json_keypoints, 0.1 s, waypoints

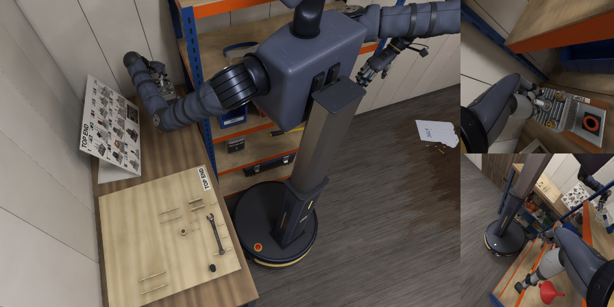R 16 -467 242, 0 0 -100, 13 99 0, 96, tips 15 -12 123, 21 106 124, 4 106 125, -13 107 122, -28 104 102. L 616 250 206, 1 0 -100, -50 87 0, 0, tips 6 -35 125, 25 -53 126, 6 -45 70, -10 -40 63, -21 -41 56. Base. Camera -417 558 1135, 47 -30 -83, -58 -81 -4
{"right": {"points": [16.6, -466.9, 362.3, 8.8, -524.0, 242.1, 24.0, -409.0, 242.4], "thumb": [15.0, -12.0, 123.1], "index": [21.1, 105.7, 124.2], "middle": [4.0, 106.2, 125.3], "ring": [-12.5, 106.7, 121.6], "little": [-28.1, 104.4, 102.2]}, "left": {"points": [614.6, 250.2, 326.0, 610.8, 259.1, 206.0, 620.8, 241.7, 206.0], "thumb": [5.7, -35.3, 124.6], "index": [25.3, -53.1, 125.7], "middle": [6.5, -44.6, 70.2], "ring": [-9.7, -40.1, 62.8], "little": [-21.0, -40.6, 55.8]}, "base": [0.0, 0.0, 0.000]}

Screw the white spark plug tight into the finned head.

{"right": {"points": [16.8, -467.3, 362.1, 9.2, -524.3, 241.9, 23.9, -409.2, 242.4], "thumb": [14.9, -11.9, 123.1], "index": [21.1, 105.6, 124.3], "middle": [3.9, 106.2, 125.3]}, "left": {"points": [615.4, 249.7, 326.0, 611.1, 259.0, 206.0, 621.4, 240.8, 206.0], "thumb": [3.2, -34.2, 124.7], "index": [28.1, -55.4, 125.9], "middle": [6.5, -44.6, 69.5], "ring": [-9.8, -40.0, 62.8], "little": [-20.7, -40.6, 55.9]}, "base": [1.1, 0.0, 0.000]}
